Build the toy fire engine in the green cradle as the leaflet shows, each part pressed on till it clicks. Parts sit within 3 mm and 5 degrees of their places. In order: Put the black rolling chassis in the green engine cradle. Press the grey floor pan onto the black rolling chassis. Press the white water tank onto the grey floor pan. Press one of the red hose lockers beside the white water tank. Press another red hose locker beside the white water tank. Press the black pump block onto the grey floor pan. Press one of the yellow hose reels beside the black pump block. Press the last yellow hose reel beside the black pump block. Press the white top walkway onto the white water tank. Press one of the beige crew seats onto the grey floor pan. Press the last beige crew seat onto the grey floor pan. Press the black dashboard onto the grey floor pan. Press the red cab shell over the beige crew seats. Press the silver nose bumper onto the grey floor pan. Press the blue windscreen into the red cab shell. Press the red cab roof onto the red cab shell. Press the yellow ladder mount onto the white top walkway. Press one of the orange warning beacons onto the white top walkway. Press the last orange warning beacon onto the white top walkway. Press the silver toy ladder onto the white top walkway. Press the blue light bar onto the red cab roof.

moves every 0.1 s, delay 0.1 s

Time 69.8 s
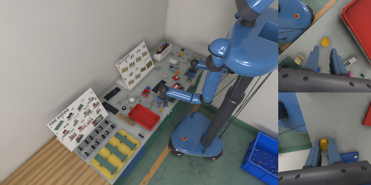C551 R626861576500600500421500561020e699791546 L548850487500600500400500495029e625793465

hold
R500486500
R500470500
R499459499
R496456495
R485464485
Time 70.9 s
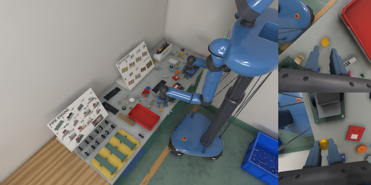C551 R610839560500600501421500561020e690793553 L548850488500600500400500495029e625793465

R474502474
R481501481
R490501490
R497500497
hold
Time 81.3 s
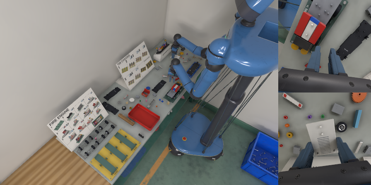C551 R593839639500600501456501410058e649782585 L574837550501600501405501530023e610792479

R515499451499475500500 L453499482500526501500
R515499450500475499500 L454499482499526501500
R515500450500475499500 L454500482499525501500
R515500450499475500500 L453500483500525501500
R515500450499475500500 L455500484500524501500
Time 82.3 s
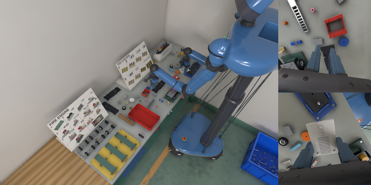C551 R609838585500600501547501412058e680793554 L530837533500600501458500591023e594789485

R515499453499477500500
R513500457499479500500
R510500466499483499500
R507500476499488499500
R503500487499493500500
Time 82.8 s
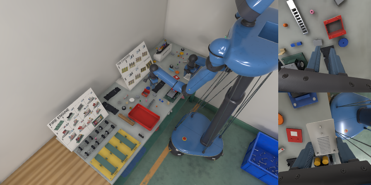C551 R616837563500600501577500436058e693792552 L530836533500600500458499591023e593789485

hold
hold
hold
B501503500
B504514500
B509529500
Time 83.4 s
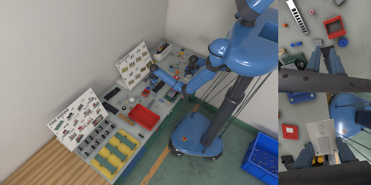C551 R616837560500600500580500439058e694792552 L530836533500600500458499591023e593789485

L497502497500500499500 B513542501
B516550501
B517553501
B516550501
B513542501
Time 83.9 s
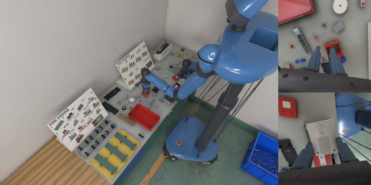C551 R596837546500600500580500440058e675792538 L509837518500600500458500591023e573789471

B509530501
B504515500
hold
hold
hold
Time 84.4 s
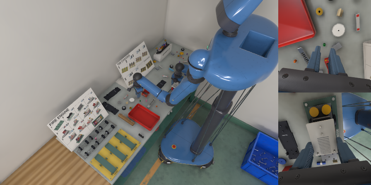C551 R584837537500600500580500440058e663792530 L498837509501600500458500591023e561789462

hold
hold
hold
hold
L501499501
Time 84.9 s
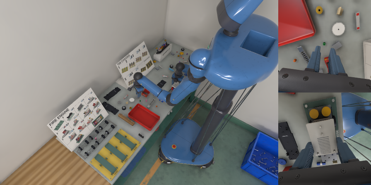C551 R584837538500600500580500440058e663792530 L498837510500600500458500591023e562789462

hold
hold
R500501499
R500504499500501500500
R500506499
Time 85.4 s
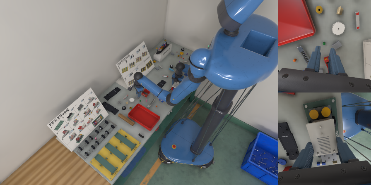C551 R585838538500600500580500440058e663792530 L498837510500600500458500591023e561789462

R500507499
R501507500
R501507500
R500507500
R500509500
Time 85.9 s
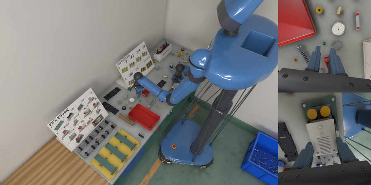C551 R585841537500600500579500439058e664792530 L498836510500600500458500591023e561789462

R500510501
hold
R501509500
hold
hold
R501505501
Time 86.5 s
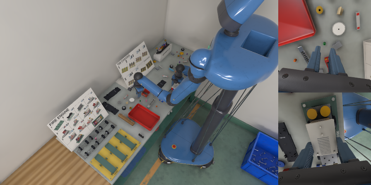C551 R585841537499600500579500439058e664792530 L498837510500600500458500591023e562789462

R501501501500500499510
R501499501500500499506
R500498500
hold
hold
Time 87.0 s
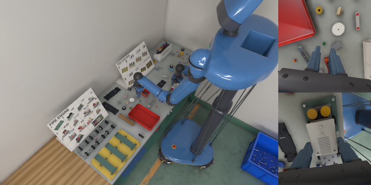C551 R585841538500600500579499439064e664792530 L498837510500600500458500591023e561789462

hold
R500500500
hold
hold
R500498500 L498501499
R500488499 L487503498
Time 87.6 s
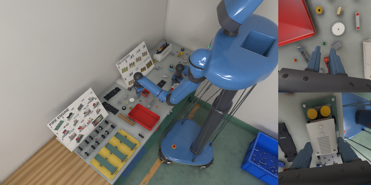C551 R585841538500600500579500439064e663792530 L498837510500600500458500591023e561789462

R498479496500501500463 L474506496
R490485483500502500500 L463510494
R482497469500502500500 L456513494
R478507463500503500500 L455515494500501500500
R477512461499504500500 L459516494
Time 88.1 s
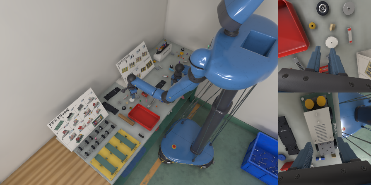C551 R581835530500600500578500437054e659793532 L483841508501600500458500591023e551784466

R478514460499503500500 L474517496
R479515461500503500500 L490518498
R481516464500503500500 L498511499
R484517470499503500500 L500503500
R490519482
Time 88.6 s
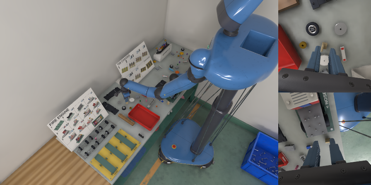C551 R569843510501600501574500432027e645793530 L471850506501600500459500591023e540778469

R496519492
R499511498
R500503500
hold
R500500500
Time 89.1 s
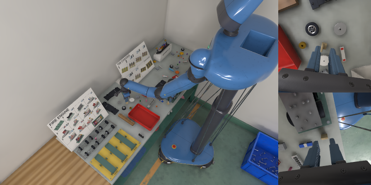C551 R566850504501600500573499431027e642793529 L471850506500600500459500591023e540778469

hold
hold
hold
L499500499
hold
hold
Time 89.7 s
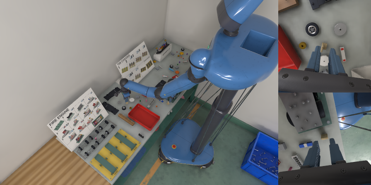C551 R566850505501600500573499431027e642793529 L470850506500600500459500591023e540778469

hold
R500508500500499501500
R500516500500498501500
R500519500500499500500
R500517499
R500515499
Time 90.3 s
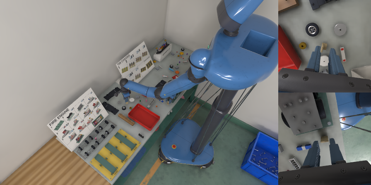C551 R566855505500600500574500433027e642793529 L470850506500600500459500591023e540778469

R500512500500500500473
R500508500
hold
R500501500
hold
